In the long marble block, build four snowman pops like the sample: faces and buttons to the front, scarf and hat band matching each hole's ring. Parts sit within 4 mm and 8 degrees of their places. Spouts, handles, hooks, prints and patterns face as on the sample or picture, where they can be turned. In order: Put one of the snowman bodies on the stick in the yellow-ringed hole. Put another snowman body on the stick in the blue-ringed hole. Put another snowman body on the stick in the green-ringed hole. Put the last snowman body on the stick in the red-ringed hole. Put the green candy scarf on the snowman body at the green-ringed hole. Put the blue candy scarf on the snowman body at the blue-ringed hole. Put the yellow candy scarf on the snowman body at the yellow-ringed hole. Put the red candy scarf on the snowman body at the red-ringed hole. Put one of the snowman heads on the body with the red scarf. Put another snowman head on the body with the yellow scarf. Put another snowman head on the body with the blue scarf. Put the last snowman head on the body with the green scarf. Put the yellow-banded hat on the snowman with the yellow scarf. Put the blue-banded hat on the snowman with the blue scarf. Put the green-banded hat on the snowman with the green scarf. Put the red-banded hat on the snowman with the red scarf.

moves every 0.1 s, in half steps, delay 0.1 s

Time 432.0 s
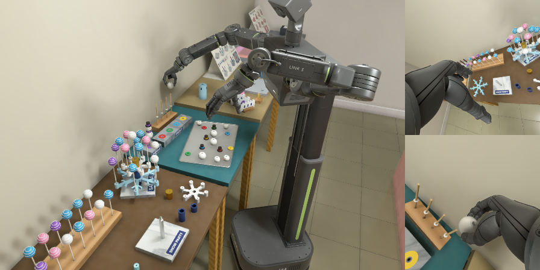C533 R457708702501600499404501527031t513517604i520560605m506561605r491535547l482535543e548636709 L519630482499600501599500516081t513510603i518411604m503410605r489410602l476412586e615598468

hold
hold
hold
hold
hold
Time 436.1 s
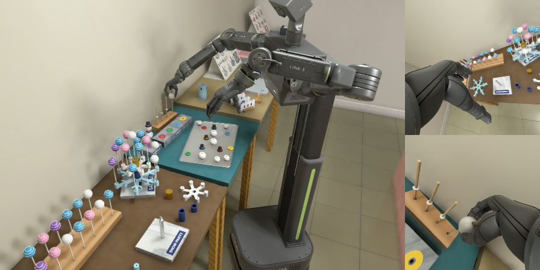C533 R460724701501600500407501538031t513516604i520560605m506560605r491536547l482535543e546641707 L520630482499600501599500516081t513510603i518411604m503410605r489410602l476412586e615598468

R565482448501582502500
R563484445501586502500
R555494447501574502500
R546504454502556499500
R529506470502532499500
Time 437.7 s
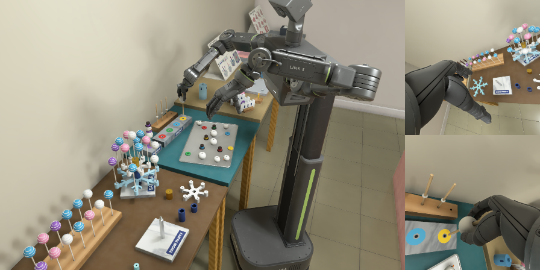C533 R475725687500600500451500587031t513516604i520560605m506560605r491536547l482535543e542644704 L520630482499600501599500516081t513510603i518411604m503410605r489410602l476412586e615598468

R499528498
hold
R503508501
hold
hold
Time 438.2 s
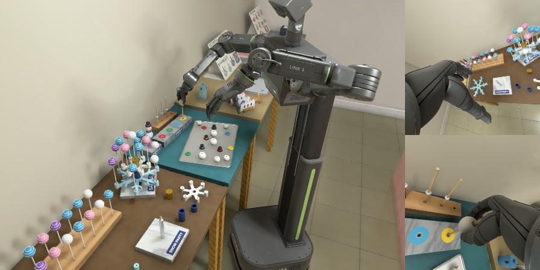C533 R475729687501600500450500587031t513516604i520560605m506560605r491536547l482535543e541646703 L520630482499600501599500516081t513510603i518411604m503410605r489410602l476412586e615598468

Rt501519495m500492498
R502498499
hold
hold
hold
R503500501
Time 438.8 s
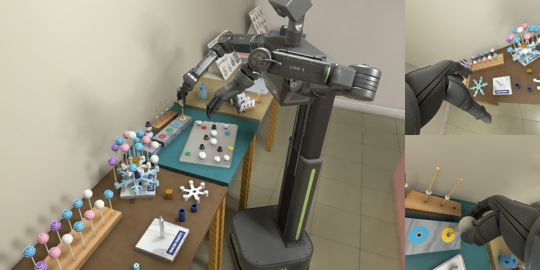C533 R475728687501600500450500587031t513517604i520560605m506561605r491536547l482535543e541646703 L520630482499600501599500516081t513510603i518411604m503410605r489410602l476412586e615598468

R503502501
R501506502
R501508502
R503508501
R502510499
R502510499
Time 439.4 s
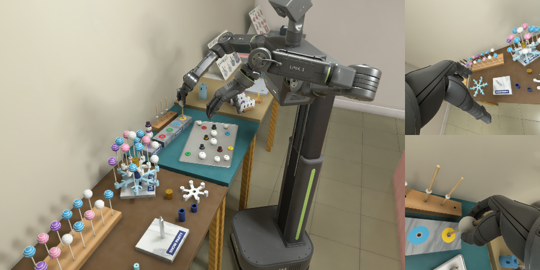C533 R475730687501600500450500587031t513517604i520560605m506561605r491536547l482535543e541646702 L519630482499600501599500516081t513510603i518411604m503410605r489410602l476412586e615598468

R503498501
R503496501
hold
hold
hold
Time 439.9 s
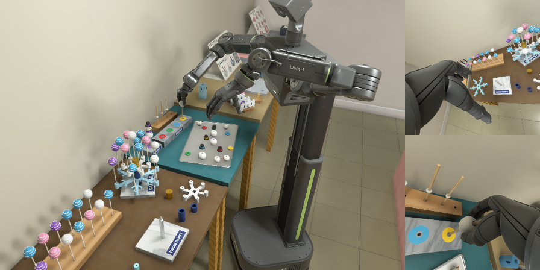C533 R475730687501600500450500587031t513517604i520560605m506561605r491536547l482535543e541646702 L519630482499600501599500516081t513510603i518411604m503410605r489410602l476412586e615598468

hold
R502484499
R502470499
R503458501
R503458501
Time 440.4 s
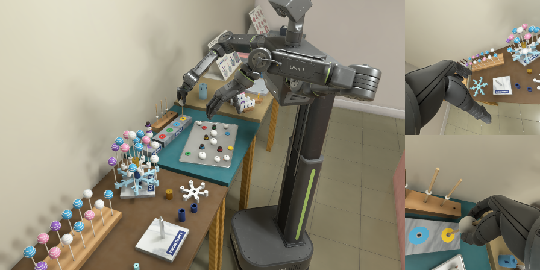C533 R475726687500600500450500587031t513517604i520560605m506561605r491536547l482535543e542645703 L519630482499600501599500516081t513510603i518411604m503410605r489410602l476412586e615598468

R503470501
hold
Rt503518496m499491498
hold
hold
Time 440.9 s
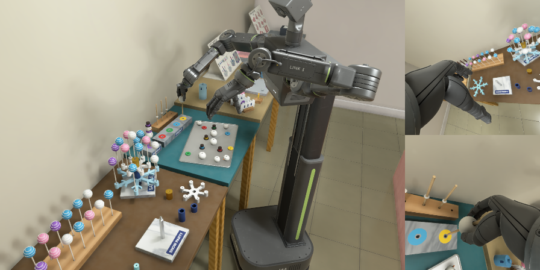C533 R475723687501600500450500587031t514517604i520560605m505560605r491536547l482535543e543644704 L519630482499600501599500516081t513510603i518411604m503410605r489410602l476412586e615598468

hold
Rt501517496
Ri498491498m500493498
hold
Rt500516497
Rt500517496
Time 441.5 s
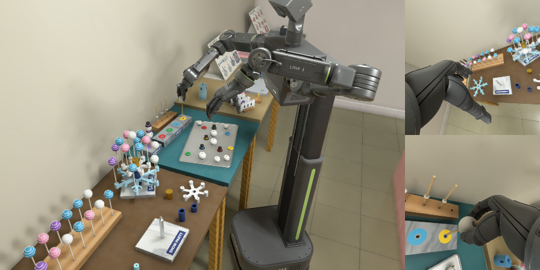C533 R475723687501600500450500587031t514516604i519560605m505560605r491536547l482535543e543644704 L520630482499600501599500516081t513510603i518411604m503410605r489410602l476412586e615598468

hold
hold
R504492503t501519495m500492497
R506486506
R506484506i499490497m500491497
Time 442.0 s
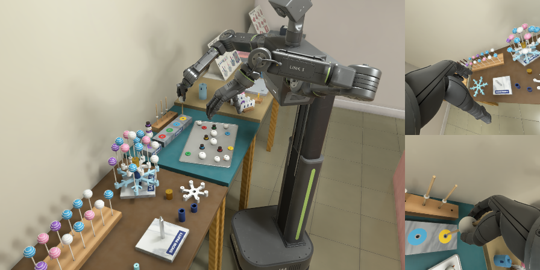C533 R475722687501600500450500587031t514516604i519560605m505560605r491536547l482535543e543643705 L519630482499600501599500516081t513510603i518411604m503410605r489410602l476412586e615598468

hold
Rt500519495
hold
hold
hold
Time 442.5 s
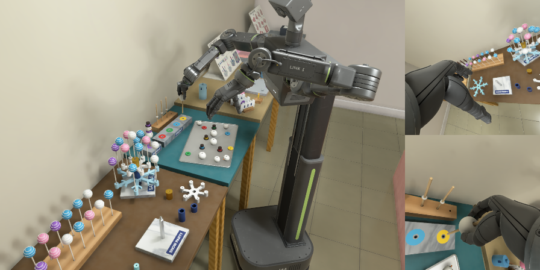C533 R475721688501600500450500587031t513516604i519560605m505560605r491536547l482535543e544643705 L520630482499600501599500516081t513510603i518411604m503410605r489410602l476412586e615598468

hold
R502512499500502500500
R503524498
R503532498
R503530501
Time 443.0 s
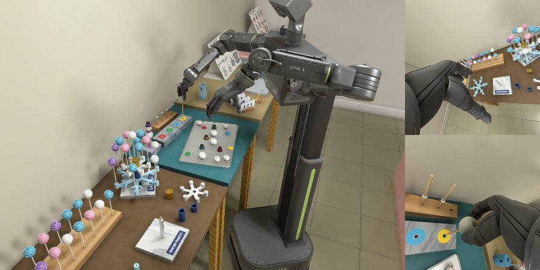C533 R476724687501600500451500587031t513516604i519560605m505560605r491536547l482535543e543644704 L520630482499600501599500516081t513510603i518411604m503410605r489410602l476412586e615598468

R503526501
R503522501
hold
hold
hold
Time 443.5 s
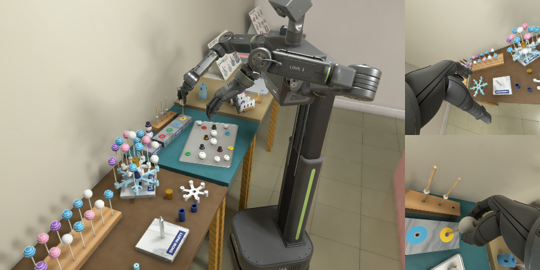C533 R476728687501600500451500587031t513516604i519560605m505560605r491536547l482535543e542646703 L520630482499600501599500516081t513510603i518411604m503410605r489410602l476412586e615598468

hold
R503500501
R502504499
R502506499
R502506499
R503508501
R503508501
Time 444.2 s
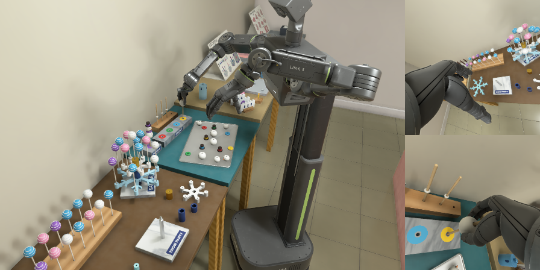C533 R476730687501600500451500587031t513516604i519560605m505560605r491536547l482535543e542647703 L519630482499600501599500516081t513510603i518411604m503410605r489410602l476412586e615598468

R503510501
R503510501
R502512499
R502512499
R502512499
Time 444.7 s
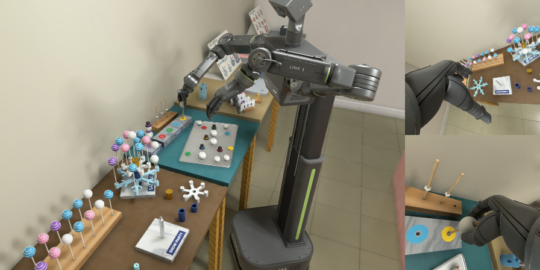C533 R476733687501600500451500587031t513516604i519560605m505560605r491536547l482535543e541648702 L520630482499600501599500516081t513510603i518411604m503410605r489410602l476412586e615598468

R503512501
R503512501
R503512501
R502512499
R502512499
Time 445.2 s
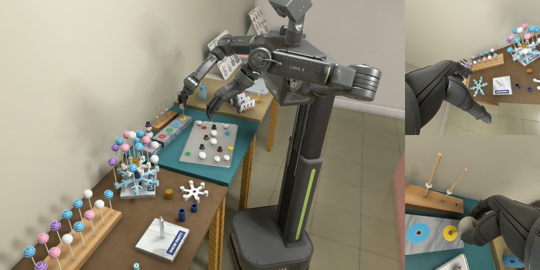C533 R476736687501600500451500587031t513516604i519560605m505560605r491536547l482535543e540649701 L520630482499600501599500516081t513510603i518411604m503410605r489410602l476412586e615598468

R502512499
R503512501
R503510501498500501500
hold
hold
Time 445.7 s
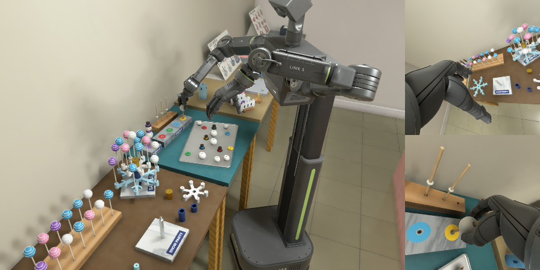C533 R476738687500600500451500587031t513516604i519560605m505560605r491536547l482535543e540650700 L519630482499600501599500516081t513510603i518411604m503410605r489410602l476412586e615598468

hold
Rt501514497i500493499m500493498
Rt500505499i500498499m500497499
Rt500499500i500501500m500501500
Rt500499500i499501500m500501500
Rt500499500i499502500m500502500
Rt500499500i500502500m500502500
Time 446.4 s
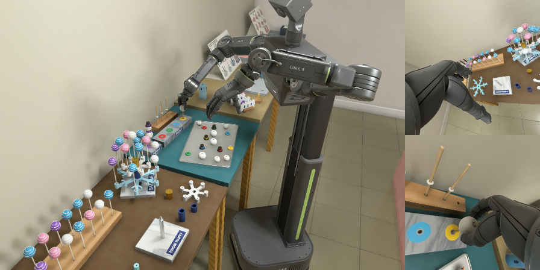C533 R476738687500600500451501587036t512514604i519562605m505563605r491536547l482535543e540650700 L520630482499600501599500516081t513510603i518411604m503410605r489410602l476412586e615598468

Rt500495500i500506500m500506500r500499501l500499501
Rt500492500i500509500m500509500r500498503l500499503
Rt500494500i500507500m500507500r500499505
Rt500497500l501498503
Ri501501500r500500502l501499504
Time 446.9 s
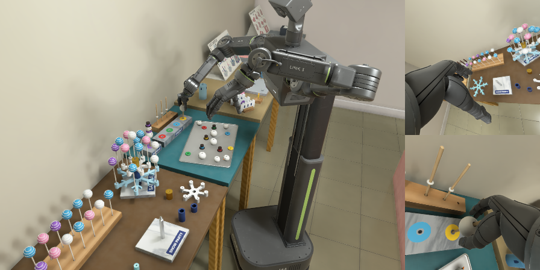C533 R476738687500600499451501587052t512507604i519571605m505572605r492534551l482533546e540650700 L520630482499600501599500516081t513510603i518411604m503410605r489410602l476412586e615598468

Rr500500502
hold
Rt500501500r500500502l500500501
Rl500500501
Rr500500502
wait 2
R502472499e501482506
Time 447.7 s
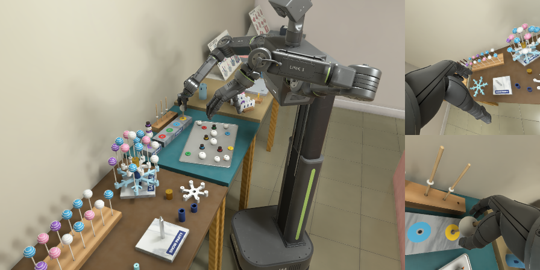C533 R476738687500600499451501587052t512507604i520571605m505572605r492534555l482533550e540650700 L520630482499600501599500516081t513510603i518411604m503410605r489410602l476412586e615598468

R502444499
R505420497500496500500
R510410492500486500500
R521412477500464500500
R533418461500442500500
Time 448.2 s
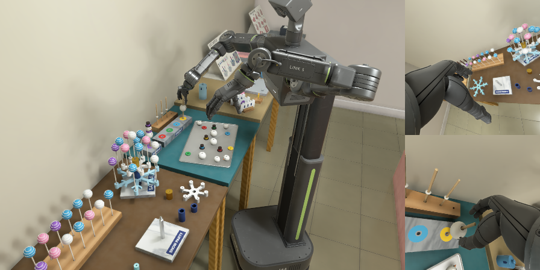C533 R477723686500600500444500583052t512507604i520571605m505572605r492534555l482533550e545643706 L519630482499600501599500516081t513510603i518411604m503410605r489410602l476412586e615598468

R546434447500422500500
R554448436500412500500
R556466432500406500500
R558480431500404500500
R558494431498404501500
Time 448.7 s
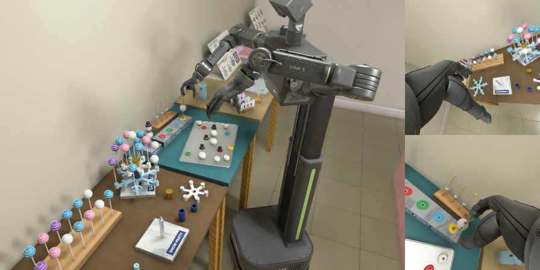C533 R487712673500600501406500534052t512507604i520571605m505572605r492534555l482533550e559636713 L520630482499600501599500516081t513510603i518411604m503410605r489410602l476412586e615598468

R558504431497404499500
R556512432497402499500
R556520432497402499500
R556528432498404501500
R558536431498406501500
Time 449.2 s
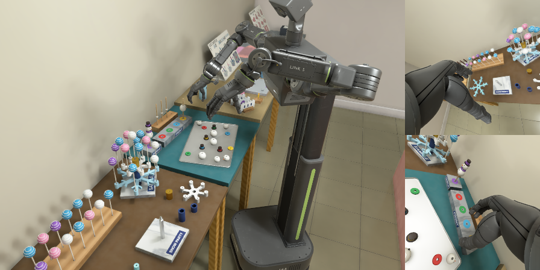C533 R499715658500600500407501463052t512507604i520571605m505572605r492534555l482533550e565635715 L520630482499600501599500516081t513510603i518411604m503410605r489410602l476412586e615598468

R561546428498406501500
R565558423497412499500
R567578419497438499500e444538478
R571598417499466498500e441558471
R565614423
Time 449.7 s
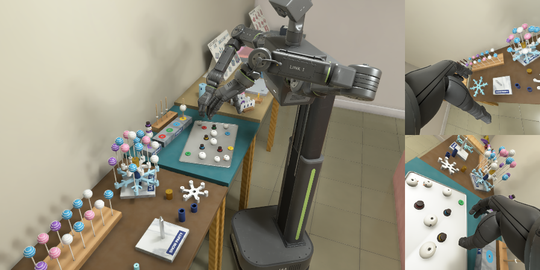C533 R513729642500600500440501420052t512507604i520571605m505572605r492534555l482533550e557641712 L520630482499600501599500516081t513510603i518411604m503410605r489410602l476412586e615598468

R557622434
R541612454498500501500
R525592475
R512556489
R505526497
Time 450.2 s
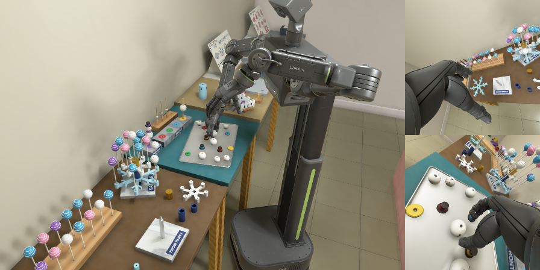C533 R521751632501600500441500419052t512507604i520571605m505572605r492534555l482533550e552658705 L520630482499600501599500516081t513510603i518411604m503410605r489410602l476412586e615598468

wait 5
R501500502
hold
hold
hold
R498518497
R493536492
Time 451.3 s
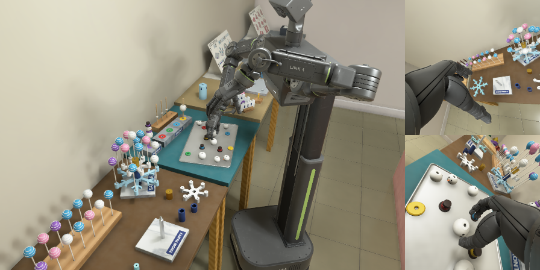C533 R520753632500600500441500419052t512507604i520571605m505572605r492534555l482533550e552660704 L520630482499600501599500516081t513510603i518411604m503410605r489410602l476412586e615598468

R495546491
R497542495
R502530499
hold
hold
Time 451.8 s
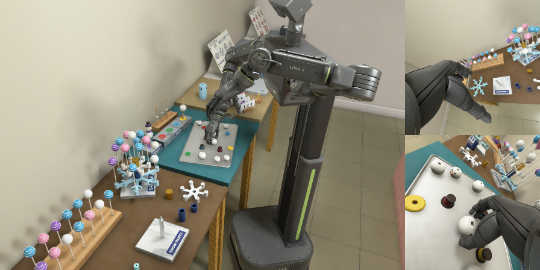C533 R520761631501600500441500419052t512507604i520571605m505572605r492534555l482533550e551666701 L519630482499600501599500516081t513510603i518411604m503410605r489410602l476412586e615598468

hold
hold
Rt500506500i500494500m500494500
Rt500512500i500488500m500489500
Rt500504500i500495500m500494500
Rt501506499i499498500m500498499l500500499
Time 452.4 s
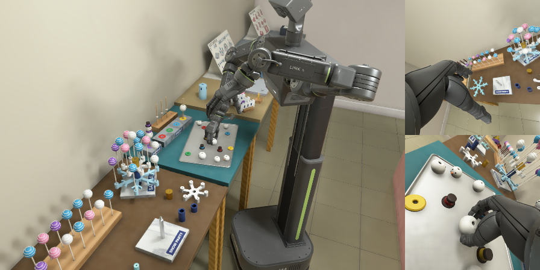C533 R520761631501600500441500419037t512514604i520563605m505564606r492534555l482533550e552666701 L520630482499600501599500516081t513510603i518411604m503410605r489410602l476412586e615598468

Rt501513498i499495499m500496498r500500498l500500498
Rt502520496i499491499m500492498l501500498
R501486502t501517496i499490498m500492498r500500498l501500498
R499462503500502500500t501517496i499488498m500490498r500500498l501501498
R490432510500512500500t501517496r500500498
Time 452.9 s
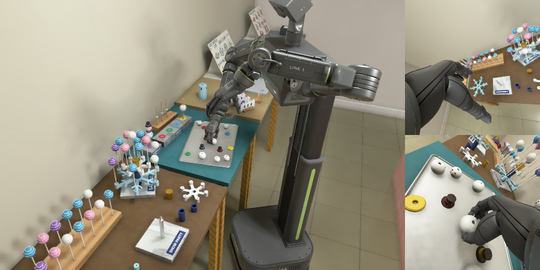C533 R519759631500600500441500419032t512518604i520563605m505563605r492534553l483533547e551664702 L520630482499600501599500516081t513510603i518411604m503410605r489410602l476412586e615598468

R472406524500524500500r500500498l500500498
R453394542500536500500r500500498l500500498
R436394558500544500500
R424402569500550500500t502518496r500500498l500500498
R416410576498554501500
